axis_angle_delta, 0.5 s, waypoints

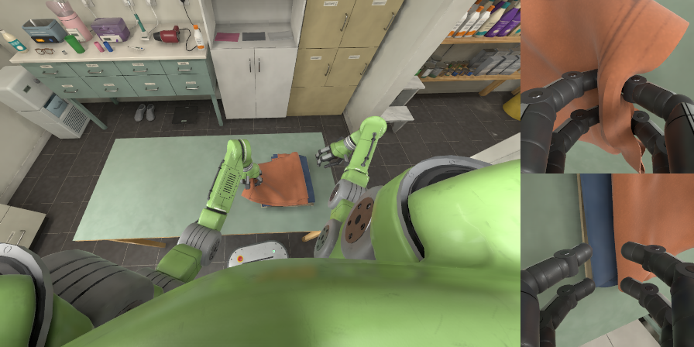R 452 -390 154, 7 43 -90, 16 89 44, 24, tips 18 -20 146, 18 20 146, -18 20 147, -18 -20 146. L 432 -51 130, -2 -16 -99, 18 97 -16, 2, tips 18 9 146, 18 -9 145, -18 -6 145, -18 12 146. Base. Head -12 63. Camera 95 -15 869, 44 -9 -89, -20 -98 0

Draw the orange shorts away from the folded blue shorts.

right position: 0.0 0.0 0.0; gripper: 2.4; thumb: 0.0 0.0 0.0; index: 0.0 0.0 0.0; middle: 0.0 0.0 0.0; ring: 0.0 0.0 0.0
left position: 0.9 5.0 1.6; rotation: -0.97 0.25 -0.02 1.5; gripper: 0.0; thumb: 0.0 -2.8 -1.8; index: 0.0 3.7 -2.5; middle: 0.0 3.5 -2.5; ring: 0.0 -3.8 -2.5
base: 0.0 0.0 0.0
